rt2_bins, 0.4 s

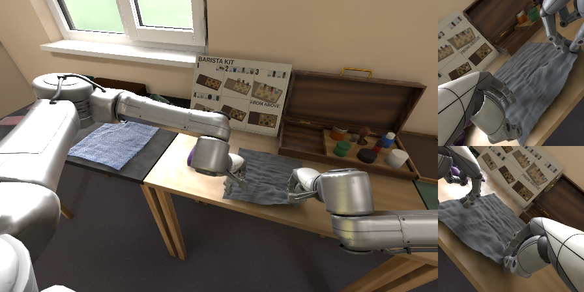R 525 -90 44, 4 2 -100, 97 25 4, 0, tips 18 47 132, 25 60 134, 6 58 133, -11 47 60. L 528 95 32, -1 0 -100, -97 25 1, 44, tips 14 -21 135, 25 -81 136, 7 -81 136, -11 -43 72. Base. Head 17 41. Camera 136 25 550, 71 22 -66, 29 -96 0

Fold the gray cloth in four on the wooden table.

0 128 128 128 128 128 128 255 128 128 128 128 128 128 128 128 128 128 128 128 128 128 119 128 128 128 134 128 128 128 128 128 128 128 128 128 128 128 128 128 128 128 128 128
